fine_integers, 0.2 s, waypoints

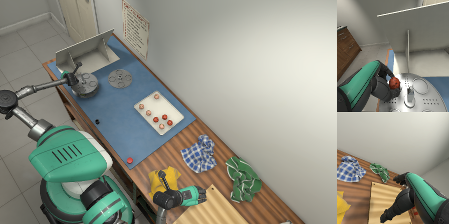R 378 -387 304, 21 -11 -97, 88 -41 24, 96, tips 15 -12 123, 21 106 124, 4 106 125, -13 107 122, -28 104 102. L 350 631 116, 41 15 -90, 35 -94 0, 20, tips 14 -22 124, 15 -69 126, 7 -45 63, -10 -43 56, -22 -42 51. Base. Camera 67 -382 1354, 42 31 -85, 74 -66 13
37842,-38712,30385,24710,15764,1820,9600,1496,-1198,12308,2111,10565,12424,396,10619,12530,-1253,10669,12163,-2814,10436,10223,34973,63107,11626,-29474,-5284,-6688,1969,1361,-2220,12441,1481,-6928,12596,658,-4450,6332,-1026,-4309,5650,-2199,-4194,5126,0,0,0

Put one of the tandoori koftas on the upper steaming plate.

37870,-38706,30417,24713,15763,1783,9600,1493,-1193,12310,2112,10562,12425,393,10616,12531,-1256,10666,12164,-2816,10434,10224,34999,63081,10893,-29466,-5274,-6695,2175,1408,-2154,12432,1473,-7147,12568,657,-4451,6266,-1027,-4260,5598,-2213,-4256,5116,24,-26,0
